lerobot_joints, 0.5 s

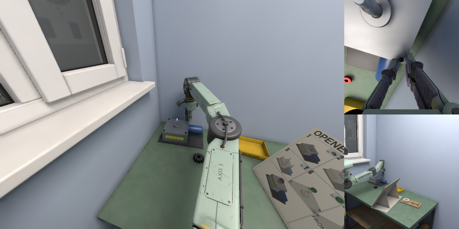R joints 12 103 -91 44 -82 96 -84, 910 118 101, 6 0 -100, 90 44 6, 16. Torso joints 602. Base. Camera 242 27 535, 82 26 -51, 30 -95 0
{"j1.pos": 12.4, "j2.pos": 103.4, "j3.pos": -90.6, "j4.pos": 44.0, "j5.pos": -82.4, "j6.pos": 96.2, "j7.pos": -83.9, "grip.pos": 13, "t1.pos": 601.9, "forward.pos": 0.0, "left.pos": 0.0, "turn_left.pos": 0.0}

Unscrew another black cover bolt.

{"j1.pos": 13.8, "j2.pos": 104.1, "j3.pos": -91.8, "j4.pos": 46.9, "j5.pos": -80.5, "j6.pos": 95.4, "j7.pos": -24.2, "grip.pos": 6, "t1.pos": 601.9, "forward.pos": 0.0, "left.pos": 0.0, "turn_left.pos": 0.0}
